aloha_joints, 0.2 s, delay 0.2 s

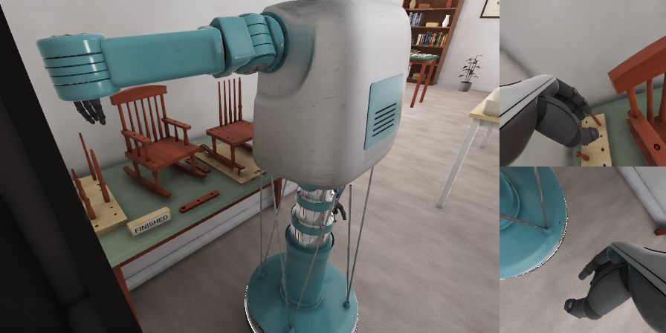R joints -13 22 -31 55 19 -32 15, 36 -299 458, -66 -6 -75, 74 7 -67, 24, tips 15 19 124, 16 74 126, 6 43 74. L joints 68 84 -65 103 72 -50 46, 509 451 988, 7 -23 -97, -95 -30 1, 24, tips 15 -27 125, 23 -66 125, 7 -66 126. Torso joints 310. Base. Camera -373 647 1260, 63 -60 -49, -69 -73 0
[1.188, 1.470, -1.138, 1.793, 1.261, -0.870, 0.795, 0.25, 0.015, -0.027, 0.125, 0.023, -0.066, 0.125, 0.007, -0.066, 0.126, -0.223, 0.388, -0.545, 0.957, 0.333, -0.554, 0.262, 0.25, 0.015, 0.019, 0.124, 0.016, 0.074, 0.126, 0.006, 0.043, 0.074, 0.310, 0.000, 0.000, 0.000]

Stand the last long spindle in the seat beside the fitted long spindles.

[1.219, 1.268, -1.239, 1.319, 1.453, -0.721, 0.456, 0.25, 0.015, -0.027, 0.125, 0.023, -0.067, 0.125, 0.007, -0.066, 0.126, -0.226, 0.390, -0.543, 0.965, 0.330, -0.558, 0.264, 0.26, 0.015, 0.019, 0.125, 0.016, 0.074, 0.126, 0.006, 0.043, 0.075, 0.310, 0.000, 0.000, 0.000]
